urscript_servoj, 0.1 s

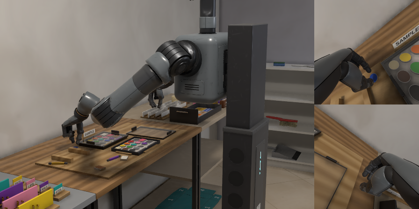R joints -9 57 -5 121 34 -63 35, 511 -386 131, 1 -1 -100, 100 -9 1, 16, tips 17 30 124, 25 63 124, 6 63 124, -13 40 67. L joints 38 36 -57 89 19 -63 64, 644 116 52, 0 0 -100, -100 -4 0, 6, tips 17 -30 124, 25 -62 125, 6 -44 75, -13 -40 66. Torso joints 670. Base. Camera -609 1496 611, 50 -84 -21, -86 -51 -1
servoj([-0.1517, 0.9918, -0.0910, 2.1040, 0.5938, -1.1024, 0.6092]) # right
rq_move(212) # right
set_thumb([0.017, 0.030, 0.124]) # right
set_index([0.025, 0.063, 0.124]) # right
set_middle([0.006, 0.063, 0.124]) # right
set_ring([-0.013, 0.040, 0.067]) # right
servoj([0.6648, 0.6275, -0.9919, 1.5451, 0.3240, -1.0968, 1.1257]) # left
rq_move(238) # left
set_thumb([0.017, -0.030, 0.124]) # left
set_index([0.025, -0.062, 0.125]) # left
set_middle([0.006, -0.044, 0.075]) # left
set_ring([-0.013, -0.040, 0.066]) # left
set_torso([0.670])
set_base([0.000, 0.000, 0.0000])

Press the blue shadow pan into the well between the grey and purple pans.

set_thumb([0.017, 0.031, 0.124]) # right
set_ring([-0.013, 0.040, 0.066]) # right
servoj([0.6561, 0.6113, -1.0007, 1.5055, 0.3029, -1.0628, 1.1312]) # left
rq_move(237) # left
set_thumb([0.017, -0.031, 0.124]) # left
set_middle([0.006, -0.044, 0.074]) # left
set_base([0.000, 0.000, -0.0004])
